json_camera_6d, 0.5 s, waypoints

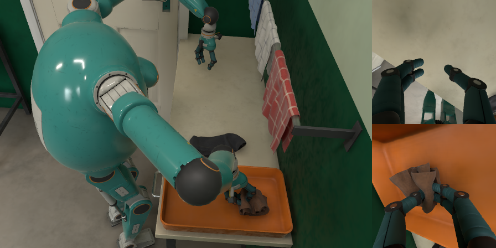R 185 253 1077, 34 67 66, -94 17 30, 7, tips 0 -22 145, 12 1 145, -12 1 146. L 90 -278 1471, -3 69 72, 60 59 -54, 40, tips 0 29 146, 12 -28 146, -12 -28 147. Base. Camera 1760, 4 -69 -72
{"right": {"position": [0.185, 0.253, 1.077], "rotation": [-0.090, 0.722, -0.686, -0.937, 0.172, 0.304], "gripper": 0.007, "thumb": [0.000, -0.022, 0.145], "index": [0.012, 0.001, 0.145], "middle": [-0.012, 0.001, 0.146]}, "left": {"position": [0.090, -0.278, 1.471], "rotation": [0.797, -0.417, 0.436, 0.603, 0.588, -0.539], "gripper": 0.040, "thumb": [0.000, 0.029, 0.146], "index": [0.012, -0.028, 0.146], "middle": [-0.012, -0.028, 0.147]}, "base": [0.000, 0.000, 0.000]}

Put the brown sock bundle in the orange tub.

{"right": {"position": [0.182, 0.252, 1.076], "rotation": [-0.091, 0.722, -0.685, -0.937, 0.171, 0.304], "gripper": 0.053, "thumb": [0.000, -0.037, 0.145], "index": [0.012, 0.034, 0.147], "middle": [-0.012, 0.035, 0.146]}, "left": {"position": [0.090, -0.278, 1.470], "rotation": [0.797, -0.417, 0.436, 0.603, 0.588, -0.539], "gripper": 0.041, "thumb": [0.000, 0.030, 0.146], "index": [0.012, -0.028, 0.146], "middle": [-0.012, -0.028, 0.147]}, "base": [0.000, 0.000, 0.000]}
